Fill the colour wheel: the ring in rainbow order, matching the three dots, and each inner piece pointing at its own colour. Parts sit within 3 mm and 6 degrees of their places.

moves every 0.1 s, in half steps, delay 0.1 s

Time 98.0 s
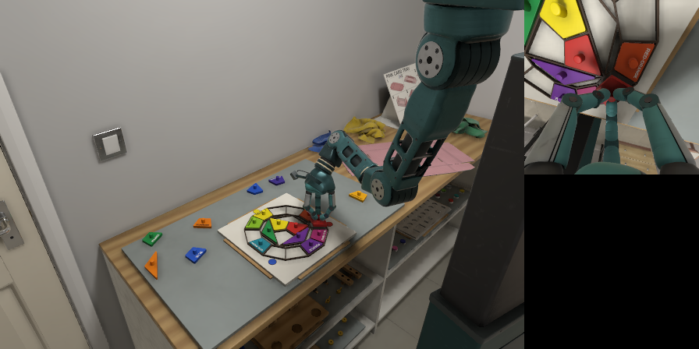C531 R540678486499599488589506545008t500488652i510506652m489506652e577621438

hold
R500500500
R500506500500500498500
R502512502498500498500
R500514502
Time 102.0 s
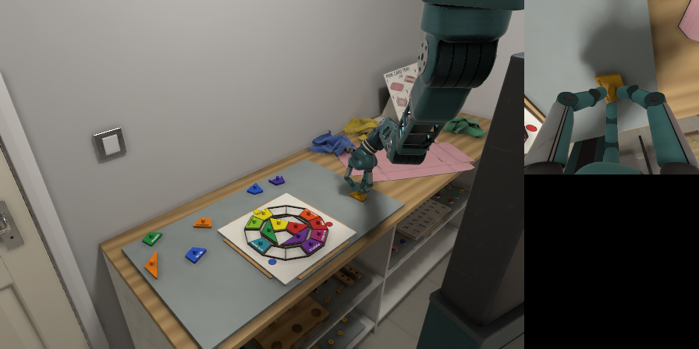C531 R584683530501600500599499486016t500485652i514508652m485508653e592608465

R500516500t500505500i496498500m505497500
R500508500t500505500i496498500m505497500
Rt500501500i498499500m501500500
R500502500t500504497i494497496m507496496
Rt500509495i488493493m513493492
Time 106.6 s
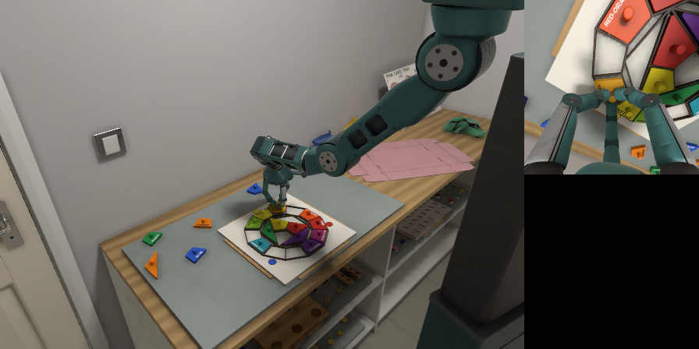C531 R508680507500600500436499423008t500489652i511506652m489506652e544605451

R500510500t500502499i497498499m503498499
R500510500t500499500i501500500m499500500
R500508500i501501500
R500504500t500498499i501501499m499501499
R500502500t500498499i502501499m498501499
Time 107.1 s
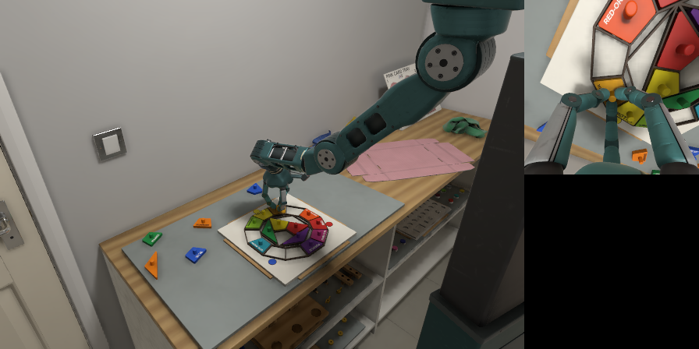C531 R508683507500600500436499423011t500487652i513507652m488507652e543604452

Rt500494500i504502500m495503500
Ri504502501
Rt500496501
R500498500
R500486500
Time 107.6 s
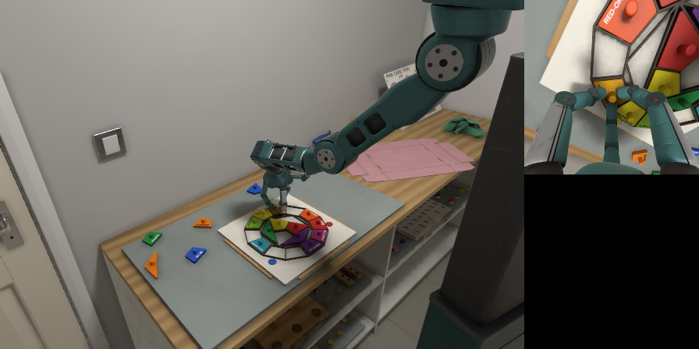C531 R508683507500600500436499423022t500481652i517510652m483510652e543604452

R500474502t500499500
R495458508500496502500
R490444519502494502500
R481422536504490502500
R473404552506486501500
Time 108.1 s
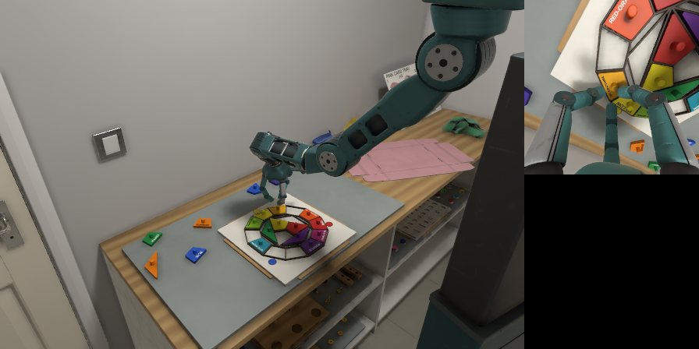C531 R507675509499600500438499421023t500480652i517510652m483510652e545606451

R468396563506482503500
R466394567508482503500
R463392571508482503500
R463394571508480503500
R463396571508480505500
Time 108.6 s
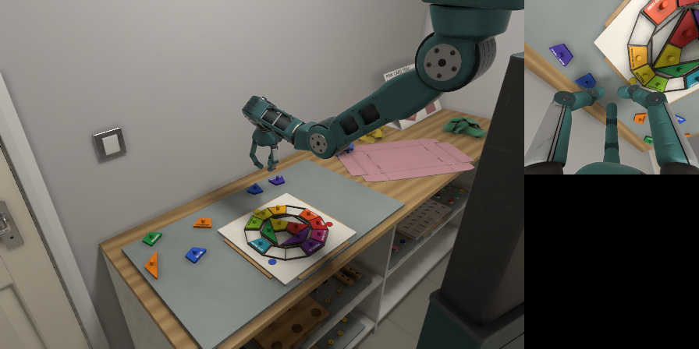C531 R498646527496600506452503412023t500480652i517510652m483510652e537592462

R463398571508480505500
R466406565506482505500
R471418558506484505500
R478438542506488505500
R487460529
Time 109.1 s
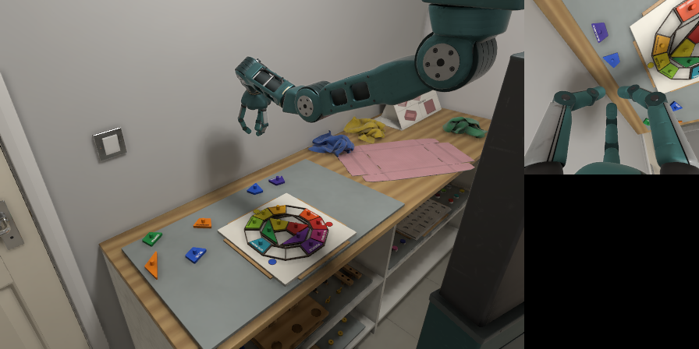C531 R489622543491599510466507406023t500480652i517510652m483510652e532573472

R495480514502496502500
R497492506
R500502500500500500500
hold
hold
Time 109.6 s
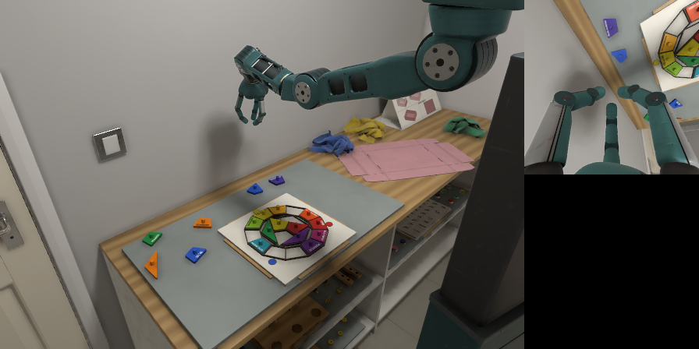C531 R487618546489599511469507405023t500480652i517510652m483510652e531570474

hold
R500506500
R500514500e500516500
R500524500e500528500
R500534500e500538498
R500540500e500542498
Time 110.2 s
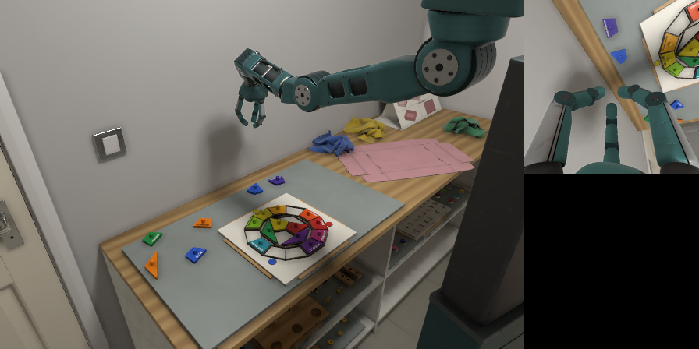C531 R487622546489599511468507405023t500480652i517510652m483510652e531575474

R500550500e500548498
R500558500e500550498
R500556500e500548500
R500548500e500548498
R500546500e500548500
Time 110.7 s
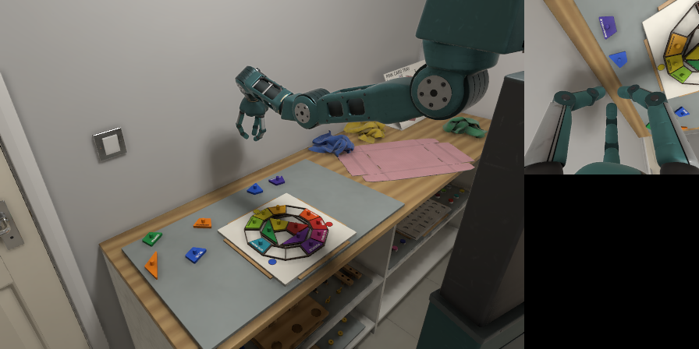C531 R487636546489599511468507405023t500480652i517510652m483510652e531587474

R500546500e500548500
R500546500e500548500
R500544500e500548500
R500550500e500548500
R500550500e500548500
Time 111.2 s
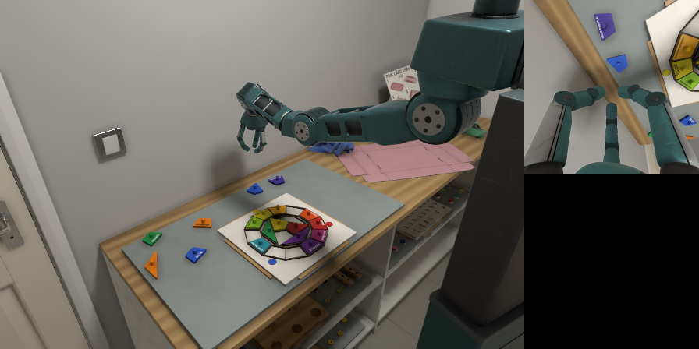C531 R487648546489599511468507405023t500480652i517510652m483510652e531600474

R500548500e500548500
R500544500e500548500
R500546500e500548500
R500546500e500548500
R500546500e500548500
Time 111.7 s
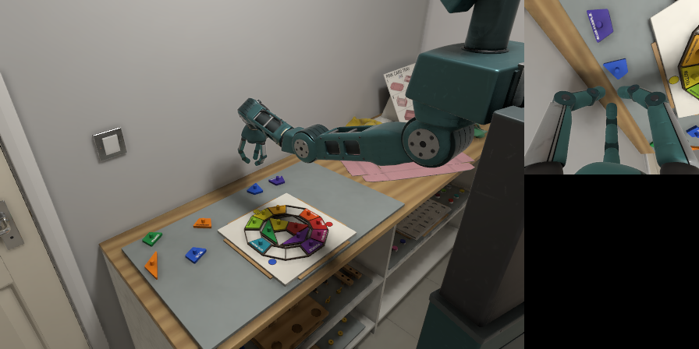C531 R487660546489599511468507405023t500480652i517510652m483510652e531612474

R500548500e500548500
R500548500e500548500
R500546500e500548500
R500544500e500548500
R500540500e500546500
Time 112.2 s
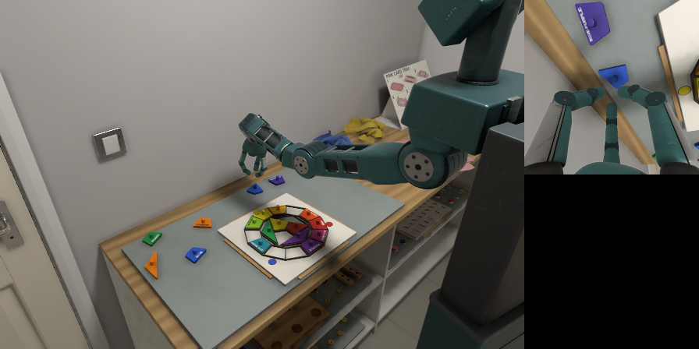C531 R487673546489599511468507405023t500480652i517510652m483510652e531625474

R500530500e500540500
R500520500e500526500
R500510500
hold
hold
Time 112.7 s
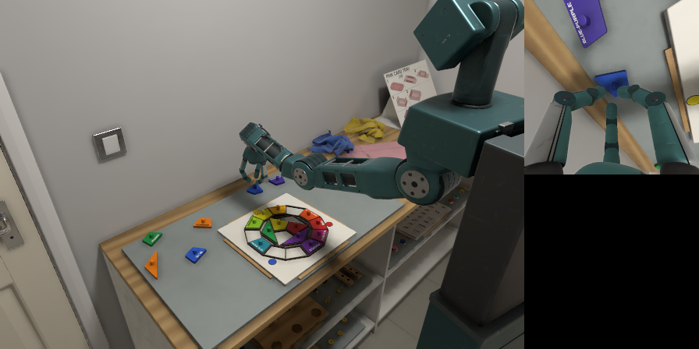C531 R487678546489599511468507405023t500480652i517510652m483510652e531630474

hold
R502518500
R502534498t500502500i498499500m502499500
R502538498t500504500i496497500m504498500
R500528500502500500500t500504500
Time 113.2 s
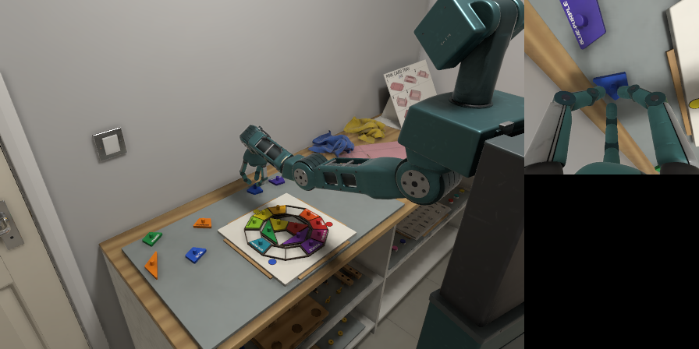C531 R488683546490599511468507405021t500481652i516509653m484509652e532632473

R500516500t500504500i495497500m504498500
R498508500t500504500i495497500m504498500
Rt500504500i495497500m504498500
R500502500t500499500i499500500m505497500
Rt500503498i495497497m505497497
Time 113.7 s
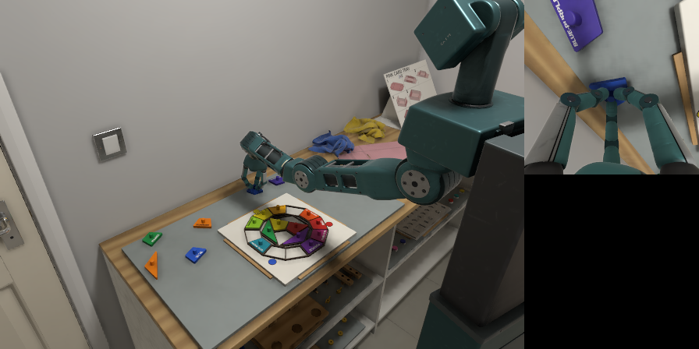C531 R487686546489599512468508405010t500486653i511506653m488507653e532632473

Rt500508496i489494493m510494493
R500500500t500510495i488493492m511494492
R500484500t500509496i489493493
R500468500m510494494
R500472500
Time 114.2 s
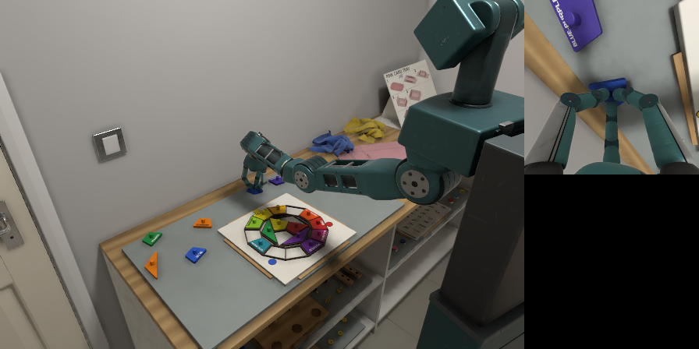C531 R487684546489599512468508405008t500487652i509505652m489506652e532632473

hold
hold
hold
R500498500
R500490500e500488500
R500480500e500478500
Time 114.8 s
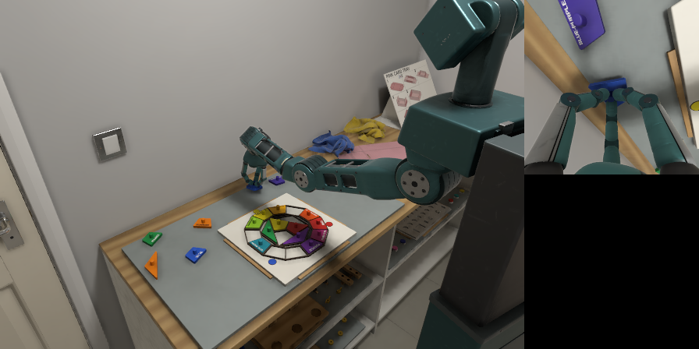C531 R487681546489599512468508405008t500487652i509505652m489506652e532631473

R500470500e500468500
R500464500e500462500
R500454500e500456500
R500444500e500452500
R500442500e500452500
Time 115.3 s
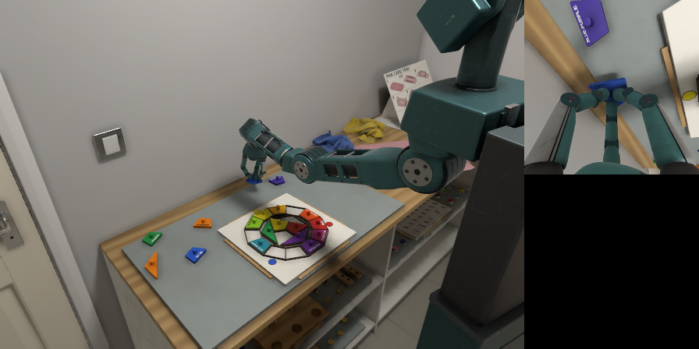C531 R487672546489599512468508405008t500487652i509505652m489506652e532621473

R500450500e500454500
R502458500e500456500
R502454500e500454500
R500452500e500452500
R500454500e500454500
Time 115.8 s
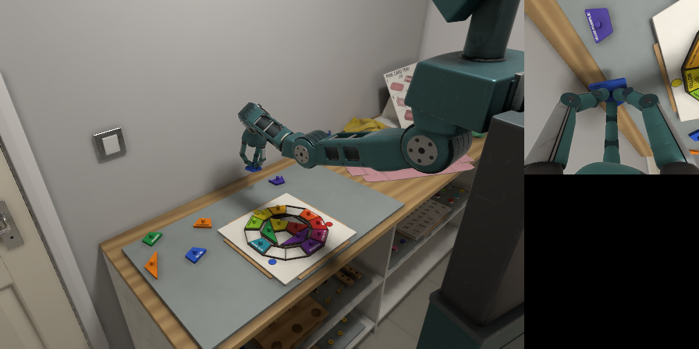C531 R487658546489599512468508405008t500487652i509505652m489506652e532609473

R500456500e500456500
R500456500i490493494m510493494e500458500
R500458500e500458500
R500460500i490493494m510493494e500458500
R500458498i490493494m510493494e500458500
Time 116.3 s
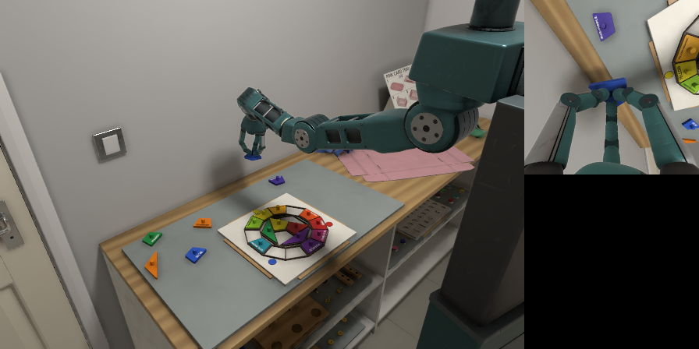C531 R487647546489599512468508405008t500487652i509505652m489506652e531598473

R500456498i490493494m509493495e500456500
R500456500i490493494m509493495e500454500
R500456500i490493494m510493494e500454500
R500454500i490493494m510493494e500454500
R500452500t500509496i490493494m510493494e500454500
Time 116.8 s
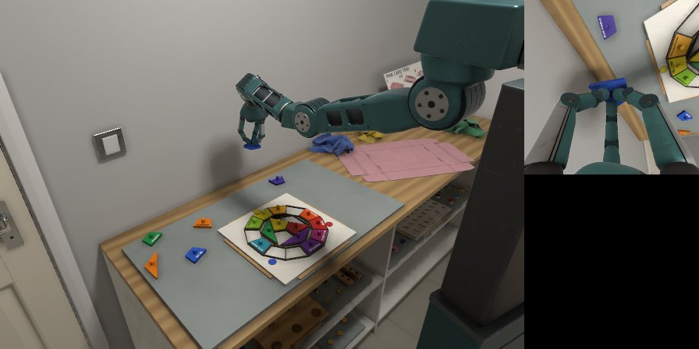C531 R487636546489599512468508405008t500487652i509505652m489506652e531586473

R500454500i490492494m510492494e500454500
R500456500i489492493m511492493e500454500
R502458500t500509495i489492493m511492493e500454500
R502464500i489492493m511492493e500456500
R500474500i489492493m511492493e500466500
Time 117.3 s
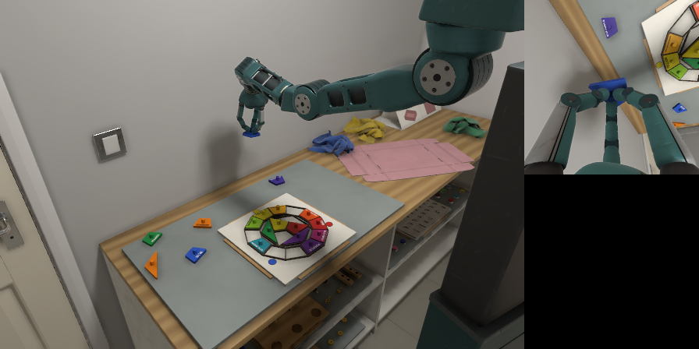C531 R487624546489599512468508405008t500487652i510506652m489506652e532574473

R500486500i489492493m511492493e500480500
R500494500i489492493m511492493
Ri489492493m511492494
Ri489492493m511492494
Ri489492493m511492494
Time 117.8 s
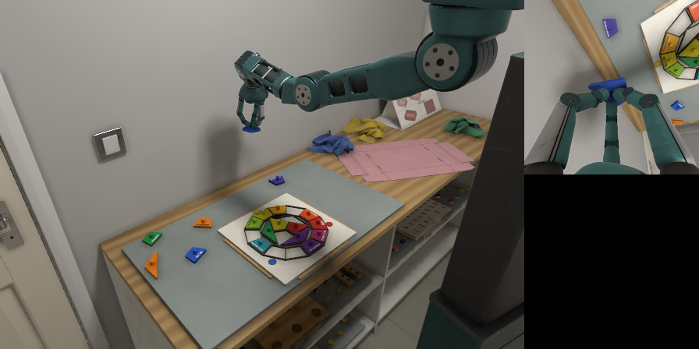C531 R487622546489599512468508405008t500487651i510506652m489506652e532572473

Ri489492493m511492493
R500502498500504500500i489492493m511492493
R503512490496514502500i489492493m511492493
R504526480491530505500i489492493m511492493
R507540467489550511500i489492493m511492493
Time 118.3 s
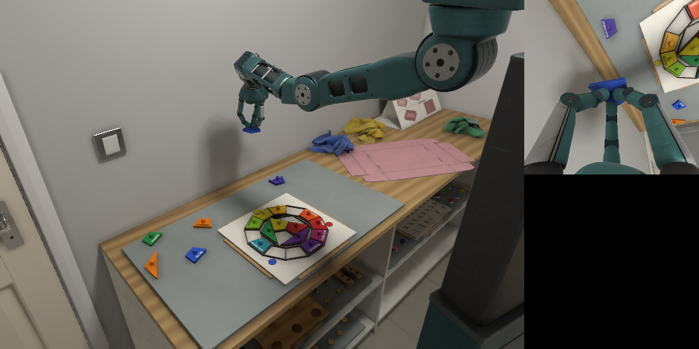C531 R488623545489599511462506408008t500487651i510506652m489506652e531571473

R510552453487568513500i489491493m511492493
R513562443487582515500t500508496i490492494m509492494
R511562441489588515500t500509496i489491493m510492493
R509566441493590515500t500511495i487490492m512491492
R509564443495590514500t500512494i486490491m514490491
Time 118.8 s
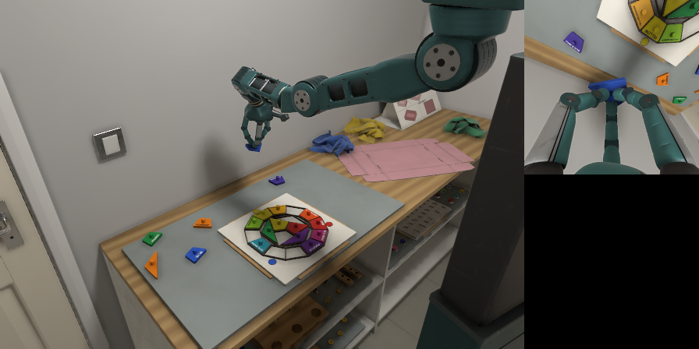C531 R490638532483598510413490451008t500487652i509505652m489506652e531576469

R507566442495590514500i486490491m514490491
R505564444497590514500i486490491m514490491
R505562444499590512500i486489491m514490491
R505560444499590508500i486489491m514490491
R505556442499590506500i486489491m514490491
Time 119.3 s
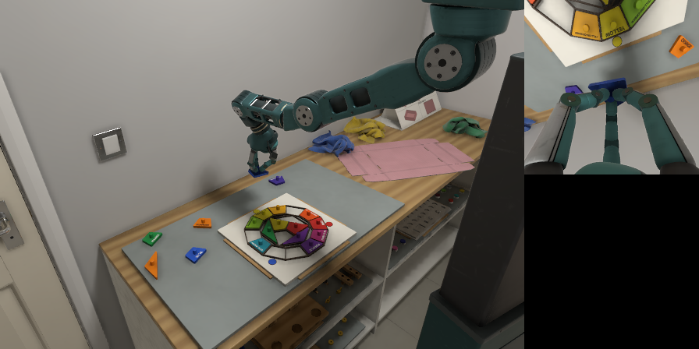C531 R492655517484596522407478528007t500487652i509505652m490506652e531584464

R507550442500590504500i486489491m514490491
R510546439498590502500i486489491m514489491
R512542437494590499500i486489490m514489491
R514536435490590499500i486489490m514489491
R516532433488590499500i486489490m514489491
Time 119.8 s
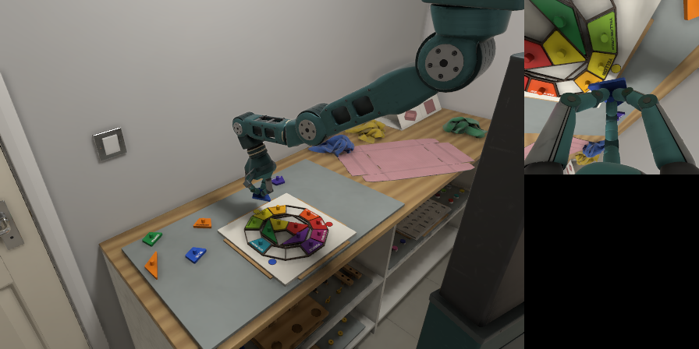C531 R495667501503597525456479587007t500487652i509505652m490506652e533591459

R520526434484590499500i486489491m514489491
R526520432482586500500i487489491m514489491
R534512431480578504500i487489491m514489491
R540510431481568508500i486489490m513489491
R544512438481558510500i486489490m513489491
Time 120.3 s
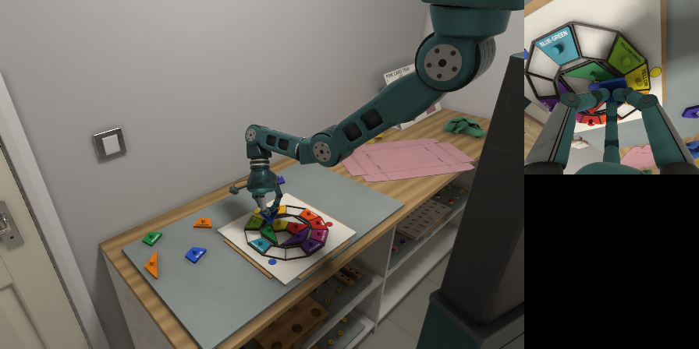C531 R502673483514599503528493596007t500487652i509505652m490506652e548607451

R543518446485546511500i486489490m513489491
R533524463489530509500i487489491m513489491
R522526480493516505500i487489491m513489491
R511518495496506502500i487489491m513489491
Ri487489491m513489491
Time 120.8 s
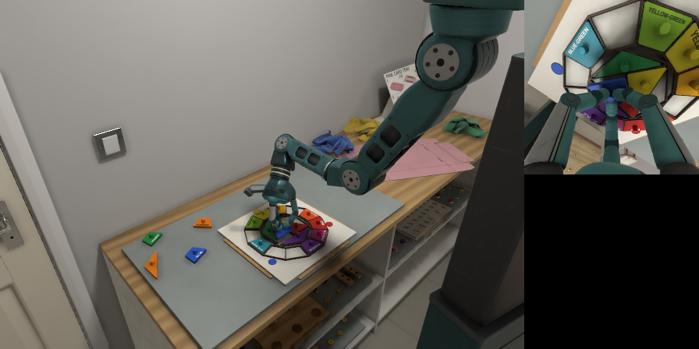C531 R510678473506599489555506583007t500487652i509505652m490506652e559616443

R500500502500500500500i487489490m513489491
Ri487489490m513489491
Ri487489491m513489491
R500502498i487489491m513489491
R500510500i487489491m513489491
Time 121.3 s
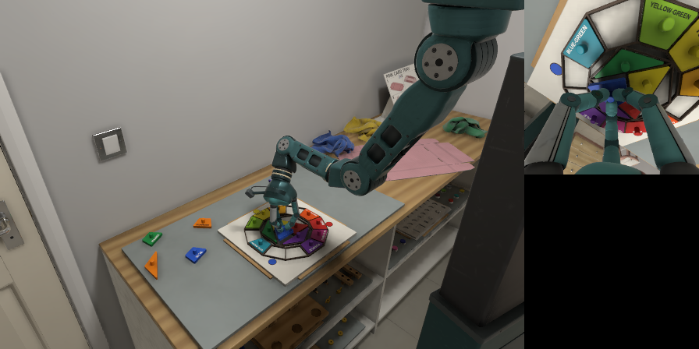C531 R511678473505599489555506583007t500487652i509505652m490506652e559616443

R500514500i487489491m513489491
R500514502i487489491m513488491
R500512502t500508496i491492494m509492494
R500510500t500502499i498498499m502498499
R500510500t500499500i501500500m499500500
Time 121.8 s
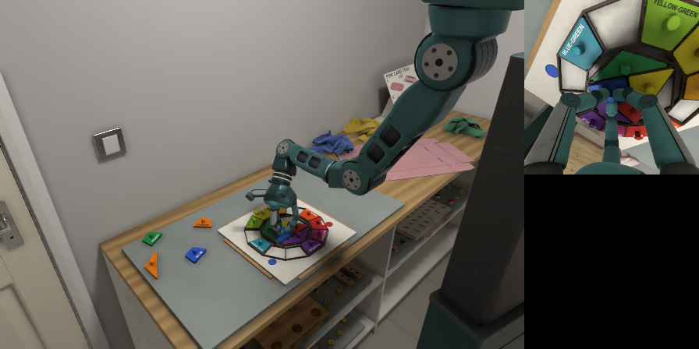C531 R510681473506599489555506583008t500487652i509505652m489506652e559615444

Rt500499500i501501500m499501500
R500504500t500498500i501501500m499501500
Rt500498500i502501500m498501500
Rt500495500i506503500m496502500
Rm496502500
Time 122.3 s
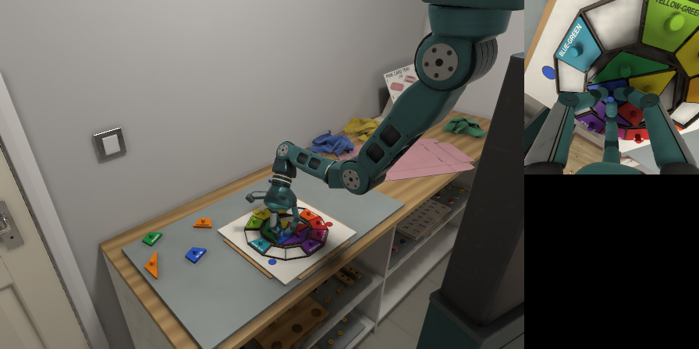C531 R510683473506599489555506583014t500484652i512507653m487508652e559615444

Rt500498500
R500496500m498501500
R500486500
R498472502
R486456505502502502500
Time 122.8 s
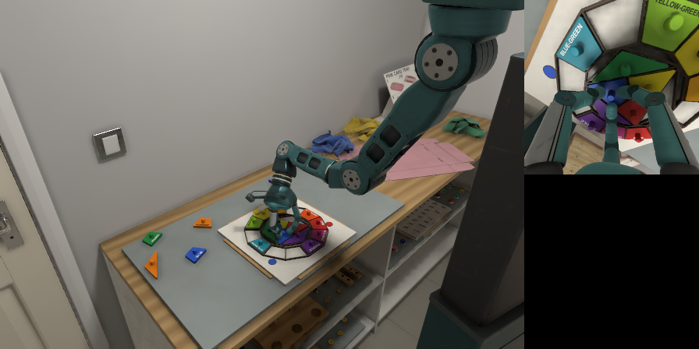C531 R510681473506599489555506583022t500481652i517510653m483510652e559616444

R469442511504504502500t500499500
R446426519508504503500
R430412524510506505500
R417404529512508505500
R415406528514508505500
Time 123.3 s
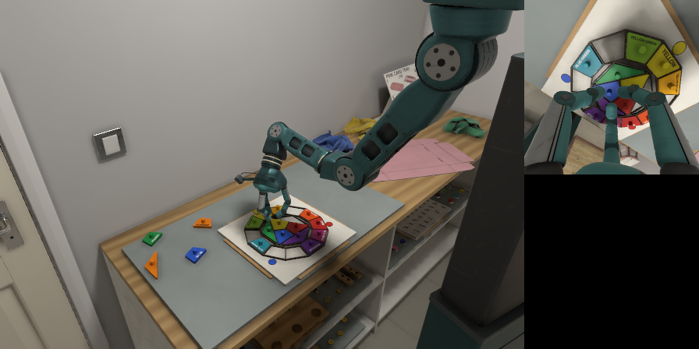C531 R498663477502600495558503581023t500480652i517510653m483510652e551611448

R413406530514508505500
R411406530514510505500
R411408530514510505500
R411408530514508505500
R411410530514508505500
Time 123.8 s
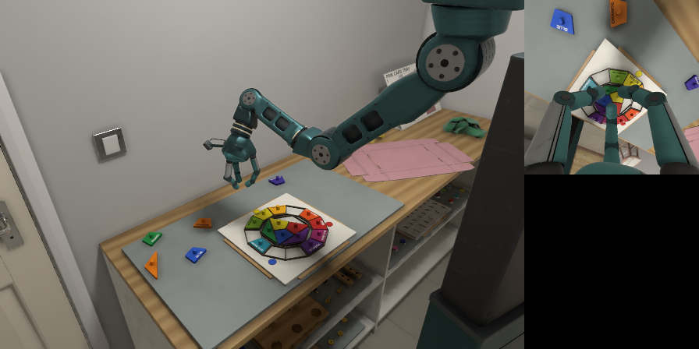C531 R475639485498600507565496576023t500480652i517510653m483510652e535596454

R411410530514508505500
R413414528514508505500
R417416529514508505500
R425426525514508503500
R440440521512506503500
